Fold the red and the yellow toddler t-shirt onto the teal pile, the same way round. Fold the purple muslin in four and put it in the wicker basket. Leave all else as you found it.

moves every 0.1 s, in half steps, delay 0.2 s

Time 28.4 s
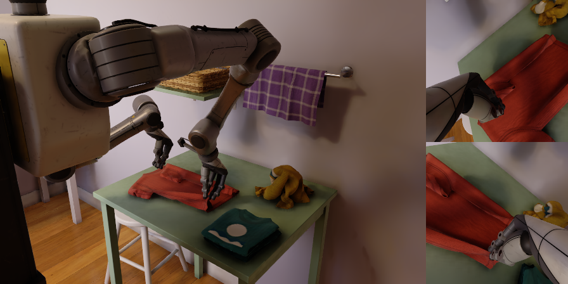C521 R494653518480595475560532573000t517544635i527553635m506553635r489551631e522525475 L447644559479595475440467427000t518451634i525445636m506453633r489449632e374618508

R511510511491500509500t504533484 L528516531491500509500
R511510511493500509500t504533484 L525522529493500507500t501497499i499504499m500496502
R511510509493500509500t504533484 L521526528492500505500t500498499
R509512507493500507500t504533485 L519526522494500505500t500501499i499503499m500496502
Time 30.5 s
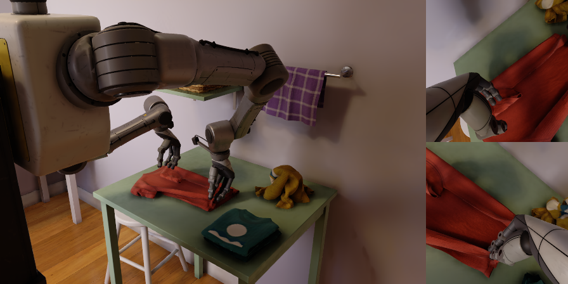C521 R498657523468587462555550567000t517544635i527554636m506553635r489551631e527539469 L453647566476593471441462429043t514479634i526420636m507421636r489423632e381614514

Rt504533484 L458500448517500486500t500499501i500501500m500499500
R500498498t504533485 L458504448519500486500e427518438
Rt504533485 L460508448517500486500t500499500
Rt504533484 L460510448515500486500
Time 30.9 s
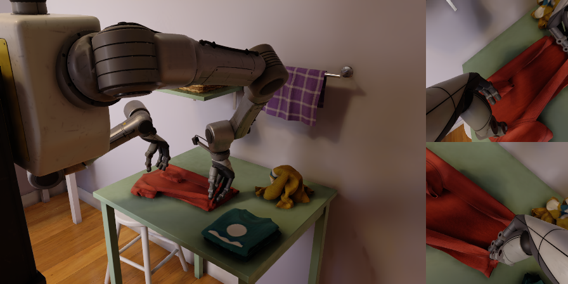C521 R498657523468587462555550567000t517544635i527554636m506553635r489551631e527539469 L444646555487598485438480424046t513481634i525418636m507418635r489418631e367620501

Rt504533484 L463510454515502488500
Rt504533484 L469510459513502491500
Rt504533484 L477510470509500493500
Rt504533484 L483508478506500495500
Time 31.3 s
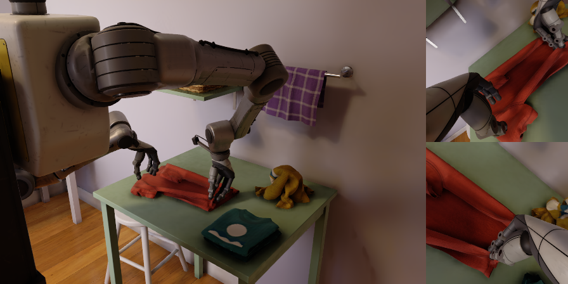C521 R498657523468587462555550567000t517544635i527554636m506553635r489551631e527540469 L437648547496600496436494423045t514480634i525418636m507418635r489418631e352622486

Rt504533485 L491504487
Rt504533485
Rt504533484
Rt504533484
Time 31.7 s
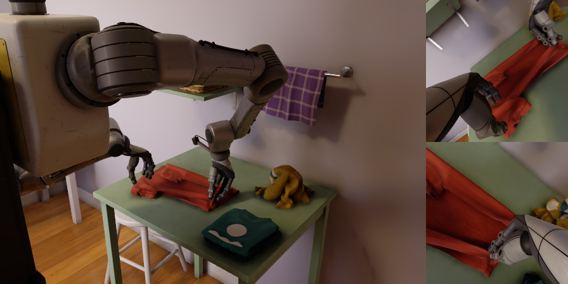C521 R498657523468587462555550567000t517544635i527554636m506553635r489551631e527540469 L433649542500600501436500423046t514480634i525418636m507418635r489418631e345622479

Rt504533484
Rt504533484 L498506496
Rt504533484 L498516496
Rt504533484 L497528494
Rt504533485 L497536494
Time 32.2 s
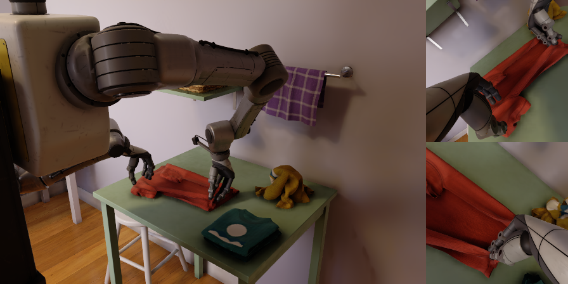C521 R498657523468587462555550567000t517544635i527554636m506553635r489551631e527540469 L433651542499600500436500423046t514480634i525418636m507418635r489418631e345622479

Rt504533485 L497538494
Rt504533484 L497534494
Rt504533484 L497524494
Rt504533484 L498518496
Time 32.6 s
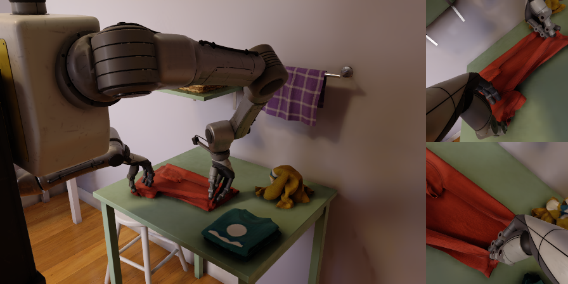C521 R498657523468587462555550567000t517544635i527554636m506553635r489551631e527540469 L433657541499600500436500423046t514480634i525418636m507418635r489418631e344622476

Rt504533484
Rt504533484 L500502498
Rt504533484
Rt504533484 Li500500499
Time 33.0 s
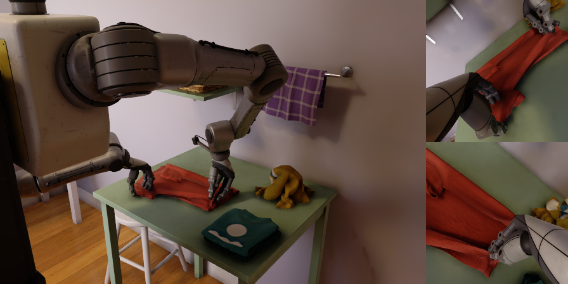C521 R498657523468587462555550567000t517544635i527554636m506553635r489551631e527540469 L433661541500600501436500423045t514480634i525418636m507418635r489418631e344622475

Rt504533484 Li500502499m500501500r500501500
Rt504533484 Lt501496500i500505500m500504500r500504500
Rt504533484 Li500504500m500505500r500505500
Rt504533484 Lt501496500i500504500m500505500r500505500
Rt504533484 Lt501496500i500505500m500505500r500505500
Rt504533484 Lm500505500r500505500
Rt504533484 Lt501497500i500504500m500505500r500505500
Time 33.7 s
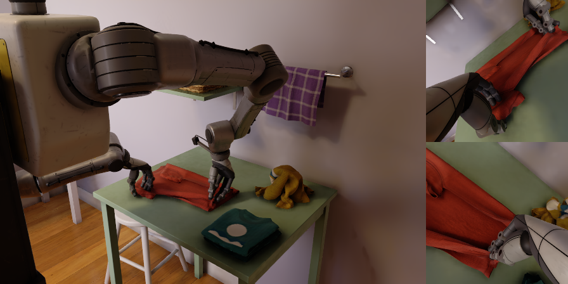C521 R498657523468587462555550567000t517544635i527554636m506553635r489551631e527540469 L433661541500600500436500423037t514476634i525423635m507423635r489422631e344622475

Rt504533484 Lt501497500i500505500m500505500r500505500
Rt504533484 Lt501497500i500505500m500505500r500505500
Rt504533485 Lt501496500i500505500m500505500r500505500
Rt504533485 Li500505500m500505500r500505500
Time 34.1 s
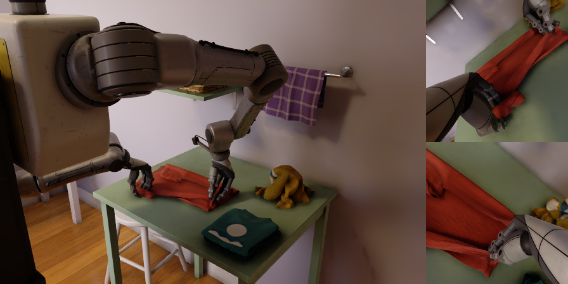C521 R498657523468587462555550567000t517544635i527554636m506553635r489551631e527540469 L433661541500600500436500423028t515473634i525428635m507429635r489429631e344622475

Rt504533484 Lt501496500i500505500m500505500r500505500
Rt504533484 Lt501496500i500505500m500505500r500505500
Rt504533484 Li499505500m500505500r500505500
Rt504533484 Lt501496500i499505500m500505500r500505500
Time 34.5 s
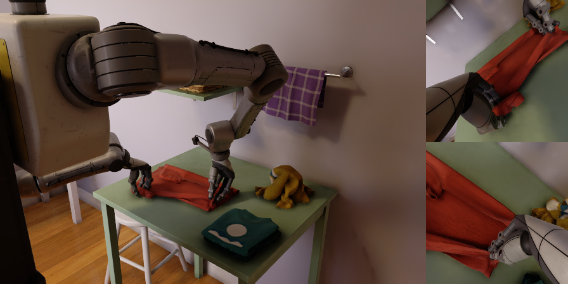C521 R498657523468587462555550567000t517544635i527554636m506553635r489551631e527540469 L433661541500600500436500423018t515469634i525434635m507435635r489435631e344622475

Rt504533484 Lt501496500i500506500m500505500r500505500
Rt504533484 Li500506500m500506500r500505500
Rt504533484 Lt501496500i500506499m500506499r500505500
Rt504533484 Lt501495500i500507499m500506499r500505500
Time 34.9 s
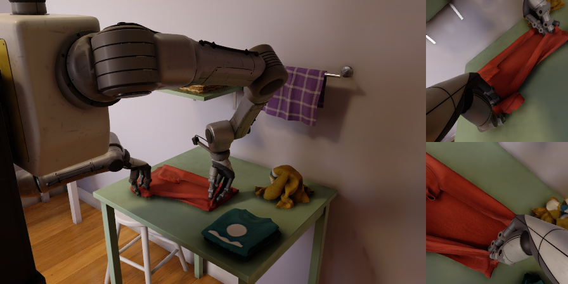C521 R498657523468587462555550567000t517544635i527554636m506553635r489551631e527540469 L433661541500600500436500423009t516465634i525439636m507440636r489442631e344622475

Rt504533484 Lt501494500i500506499m500506499
Rt504533484 Lt501495499i499503499m499502499
Rt504533484 Lt502481494i497509496m499507497
Rt504533484 Lt504470489i496515494m499511495
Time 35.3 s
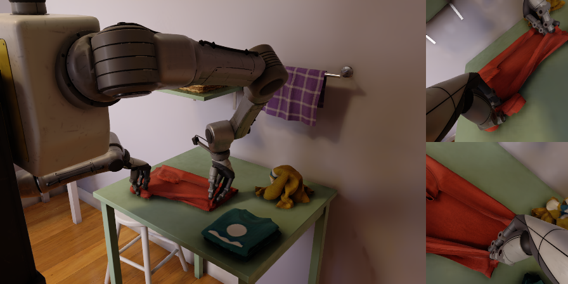C521 R498657523468587462555550567000t517544635i527554636m506553635r489551631e527540469 L433661541500600500436500423004t516465635i526445636m507444636r489448632e344622475

Rt504533484 Lt504464485i496516492m499512494
Rt504533484 Lt504465485i495515493
Rt504533484 Lt504465485m498512494
Rt504533484 L500502500t504466485i495517492
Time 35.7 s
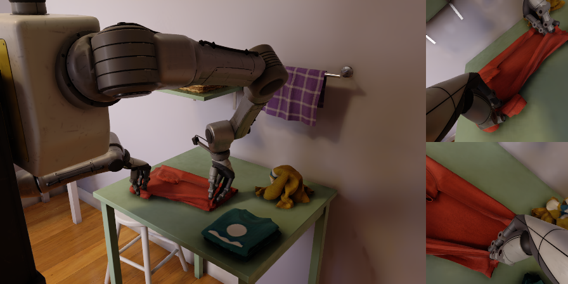C521 R498657523468587462555550567000t517544635i527554636m506553635r489551631e527540469 L433661541500600500436500423000t516463635i527448635m507445636r489448631e344622475

Rt504533484 Lt504466486
Rt504533484 Lt504467486
Rt504533484 L500502500t504467486
Rt504533484 L500502502t504467486
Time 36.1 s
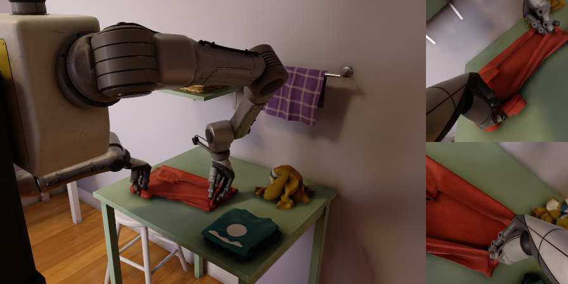C521 R498657523468587462555550567000t517544635i527554636m506553635r489551631e527540469 L433661541500600500436500423000t516462635i525446636m504446636r489448631e344622475

Rt504533484 Lt504467486
Rt504533484 Lt504467486
Rt504533484 L500502502t504467486
Rt504533484 Lt504467486
Rt504533484 Lt504467486
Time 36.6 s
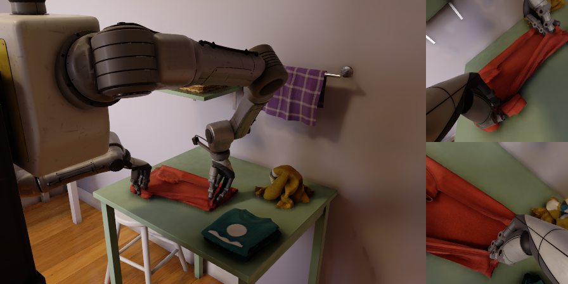C521 R498657523468587462555550567000t517544635i527554636m506553635r489551631e527540469 L433661541500600500436500423000t516462635i525446636m504446636r489448631e344622475

Rt504533484 Lt504467486
Rt504533484 L500502502t504467486
Rt504533484 Lt504467486
Rt504533484 Lt504467486
Rt504533484 Lt504467486
Rt504533484 Lt504467486
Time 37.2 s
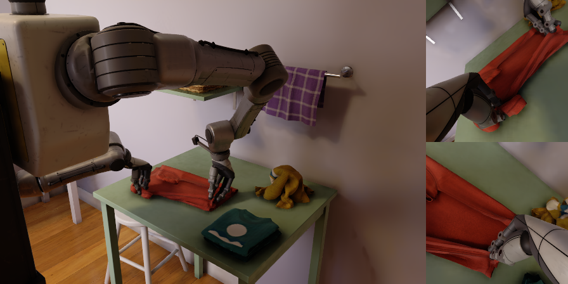C521 R498657523468587462555550567000t517544635i527554636m506553635r489551631e527540469 L434661542499600500436500423000t516462635i525446636m504446636r489448631e345622476

Rt504533484 Lt504467486
Rt504533484 Lt504467486
Rt504533484 Lt504467486
Rt504533484 Lt504467486
Rt504533484 Lt504467486
Rt504533484 Lt504467486
Rt504533484 L500494502498500500500t504467486
Rt504533484 L502486504496500502500t504467486
Rt504533484 L507474509494500505500t504467486
Rt504533484 L511464513493498507500t504467486
Rt504533484 L516462518491498507500t504467486
Rt504533484 L521466522489500509500t504467486
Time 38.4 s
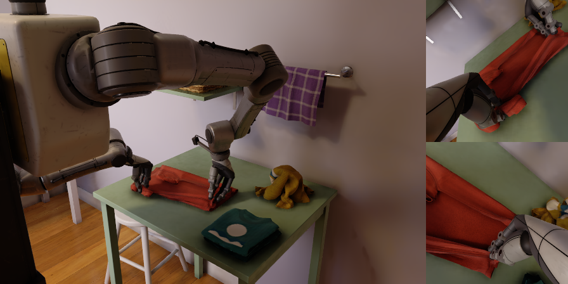C521 R498657523468587462555550567000t517544635i527554636m506553635r489551631e527540469 L434660543498600498436498423000t516462635i525446636m504446636r489448631e346622478

Rt504533484 L521468524489502509500t504467486
Rt504533484 L521470526491500509500t504467486
Rt504533484 L521474524493500507500t504467486
Rt504533484 L518478520494500505500t504467486
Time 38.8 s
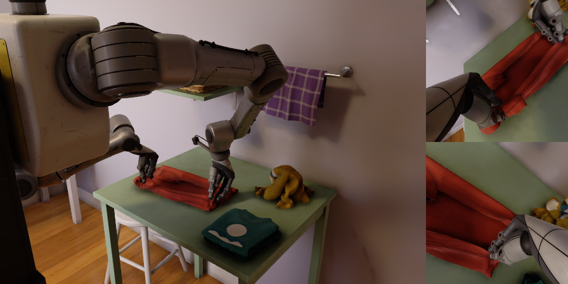C521 R498657523468587462555550567000t517544635i527554636m506553635r489551631e527540469 L438652547492599490437487424000t516462635i525446636m504446636r489448631e355623489

Rt504533484 L514482515494500505500t504467486
Rt504533484 L509486511t504467486
Rt504533484 L507492505498500502500t504467486
Rt504533484 Lt504467486
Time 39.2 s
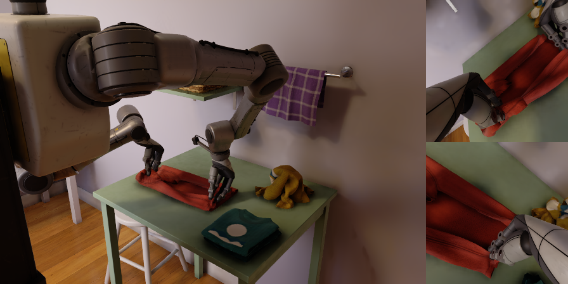C521 R498657523468587462555550567000t517544635i527554636m506553635r489551631e527539469 L442647552487598485437480424000t516462635i525446636m504446636r489448631e362622496

Rt504533484 Lt504467486
Rt504533484 Lt504467486
Rt504533484 Lt504467486
R500498500t504533484 L504498504498500502500t504467486
R502496500t504533484 L511500513494500505500t504467486
